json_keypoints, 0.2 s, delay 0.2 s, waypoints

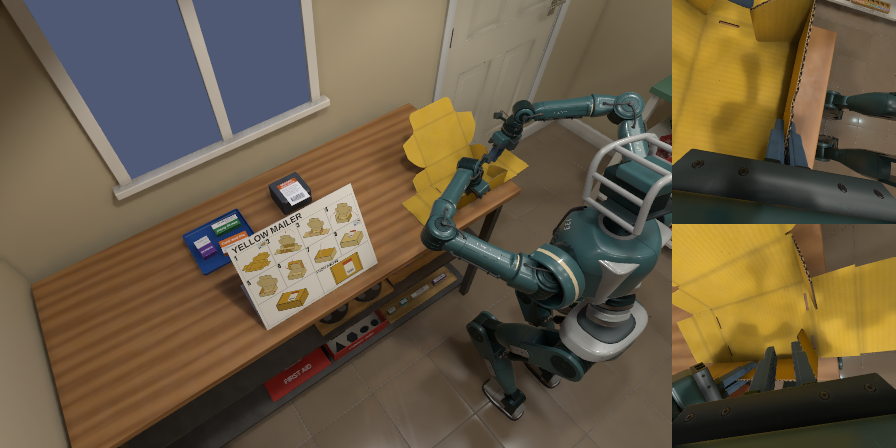R 513 -81 958, 10 28 -95, -2 -96 -28, 22. L 454 34 895, 0 -43 -90, -100 1 0, 3. Base. Camera -163 1001 2095, 53 -31 -79, -56 -83 -5
{"right": {"points": [500.5, -114.6, 1072.7, 513.1, -61.0, 964.0, 512.4, -101.1, 952.2]}, "left": {"points": [454.6, 85.7, 1003.5, 442.6, 34.0, 895.3, 465.6, 33.8, 895.3]}, "base": [0.0, 0.0, 0.000]}

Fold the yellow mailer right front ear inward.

{"right": {"points": [565.6, -115.4, 1102.3, 571.3, -67.3, 986.7, 569.2, -138.7, 979.2]}, "left": {"points": [454.1, 85.6, 1002.1, 441.4, 34.0, 893.8, 467.2, 33.8, 893.9]}, "base": [0.2, -0.5, 0.000]}
